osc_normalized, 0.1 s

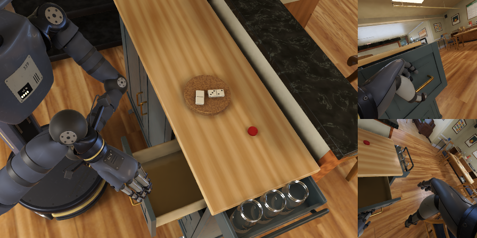R 600 -197 1143, 0 0 -100, 100 0 0, 96, tips 15 -12 123, 21 106 124, 4 106 125, -13 107 122, -28 104 102. L 528 -121 789, 62 -21 -75, -78 -28 -56, 41, tips 15 -7 124, 16 -83 125, 7 -44 74, -10 -40 66, -21 -39 59. Camera 784 -435 1897, -15 51 -85, 92 38 7

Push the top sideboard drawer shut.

[0.001, 0.002, 0.000, 0.000, 0.000, 0.000, -1.00, 0.000, 0.000, 0.000, 0.000, 0.000, 0.000, 0.000, 0.000, 0.000, 0.000, 0.000, 0.000, 0.000, 0.000, 0.000, 0.091, 0.092, -0.001, 0.000, 0.000, 0.000, 0.10, 0.000, 0.000, 0.000, 0.000, -0.006, 0.000, 0.000, 0.000, 0.000, 0.000, 0.000, 0.000, 0.000, 0.000, 0.000]
